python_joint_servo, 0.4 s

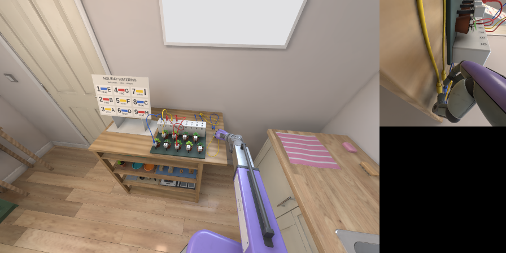R joints -7 76 147 61 -38 -138, 802 194 918, 78 2 -62, 0 100 4, 6, tips 17 30 104, 18 66 105, 6 36 87, -8 31 78, -19 32 70. Torso joints 700. Base. Head 18 43. Camera 36 198 1686, 70 23 -68, 31 -95 0
arm.servo_j([-0.127, 1.332, 0.147, 1.066, -0.657, -2.404])
arm.gripper.move(0.006)
arm.move_thumb(0.017, 0.030, 0.104)
arm.move_index(0.018, 0.066, 0.105)
arm.move_middle(0.006, 0.036, 0.087)
arm.move_ring(-0.008, 0.031, 0.078)
arm.move_little(-0.019, 0.032, 0.070)
torso.move(0.700)
base.move(0.000, 0.000, 0.000)
head.move(0.320, 0.744)

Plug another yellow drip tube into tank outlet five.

arm.servo_j([-0.123, 1.311, 0.149, 1.090, -0.650, -2.436])
arm.move_thumb(0.018, 0.029, 0.104)
arm.move_middle(0.006, 0.036, 0.086)
arm.move_ring(-0.008, 0.031, 0.077)
arm.move_little(-0.018, 0.033, 0.070)
